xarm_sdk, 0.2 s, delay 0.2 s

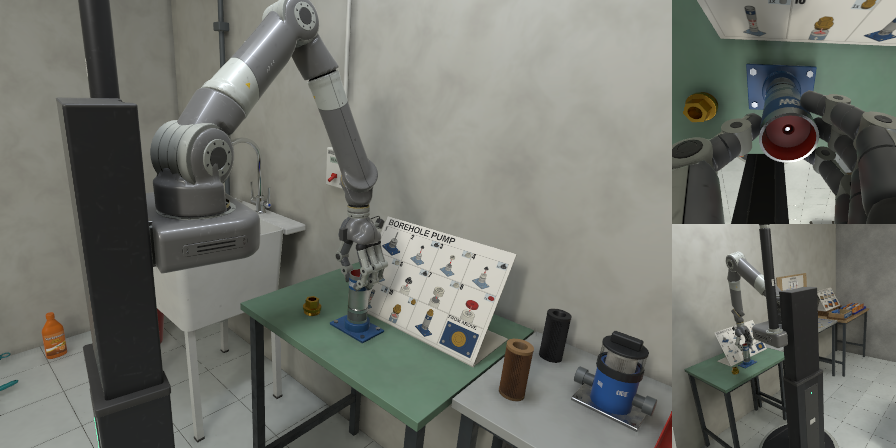R 499 50 155, 1 -6 -100, 18 -98 6, 50, tips 0 -34 176, 30 25 176, 0 39 179, -30 25 177. Base. Camera -174 -838 659, 53 79 -30, 84 -55 4
arm.set_servo_cartesian([499.2, 49.5, 155.2, 176.3, 0.0, 10.2])
arm.set_gripper_position(278)
arm.move_thumb(0.0, -34.2, 175.5)
arm.move_index(30.3, 25.0, 176.4)
arm.move_middle(0.0, 38.9, 178.6)
arm.move_ring(-30.3, 25.0, 176.8)
base.move(0.0, 0.0, 0.0)

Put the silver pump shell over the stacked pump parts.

arm.set_servo_cartesian([503.3, 48.5, 154.4, 176.1, -0.2, -41.6])
arm.set_gripper_position(194)
arm.move_thumb(0.0, -21.9, 172.4)
arm.move_index(30.3, 23.7, 175.9)
arm.move_middle(0.0, 20.8, 174.6)
arm.move_ring(-30.3, 25.2, 176.6)
